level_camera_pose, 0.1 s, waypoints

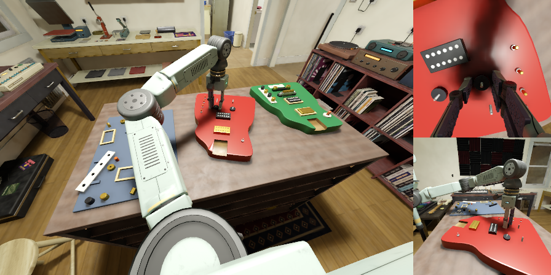R 46 400 580, 0 100 0, -90 0 44, 35. Base. Head -14 48. Camera 466, 0 74 67, 100 0 0
R512600395500600500410500544035 B500500500 E500500

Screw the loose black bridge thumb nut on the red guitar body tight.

R512600395500600500406500534036 E504500
